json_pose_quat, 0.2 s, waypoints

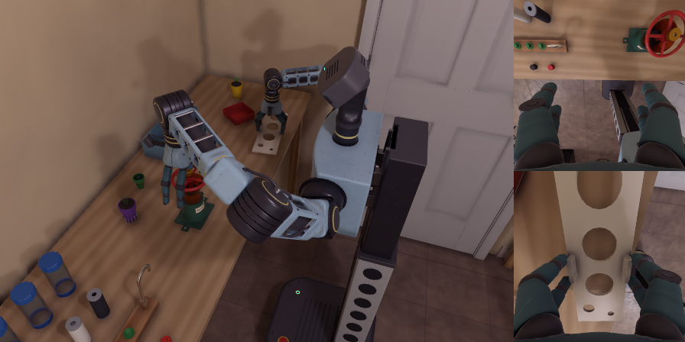R 378 -419 912, 0 0 -100, -99 -11 0, 83, tips 19 -50 131, 19 50 132, -19 50 132, -19 -50 132. L 402 252 1195, 0 0 -100, 0 -100 0, 112, tips 19 66 131, 19 -66 131, -19 -66 131, -19 66 131. Base. Camera 5 881 1890, 23 -70 -67, -95 -32 1
{"right": {"position": [0.378, -0.419, 0.912], "rotation": [0.001, 0.746, -0.666, 0.001], "gripper": 0.083, "thumb": [0.019, -0.050, 0.131], "index": [0.019, 0.050, 0.132], "middle": [-0.019, 0.050, 0.132], "ring": [-0.019, -0.050, 0.132]}, "left": {"position": [0.402, 0.252, 1.195], "rotation": [0.000, -1.000, 0.000, 0.001], "gripper": 0.112, "thumb": [0.019, 0.066, 0.131], "index": [0.019, -0.066, 0.131], "middle": [-0.019, -0.066, 0.131], "ring": [-0.019, 0.066, 0.131]}, "base": [0.000, 0.000, 0.000]}

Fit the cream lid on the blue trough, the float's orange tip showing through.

{"right": {"position": [0.382, -0.418, 0.926], "rotation": [0.001, 0.836, -0.548, 0.001], "gripper": 0.068, "thumb": [0.019, -0.038, 0.132], "index": [0.019, 0.031, 0.132], "middle": [-0.019, 0.030, 0.132], "ring": [-0.019, -0.031, 0.132]}, "left": {"rotation": [0.000, -1.000, 0.000, 0.000]}}
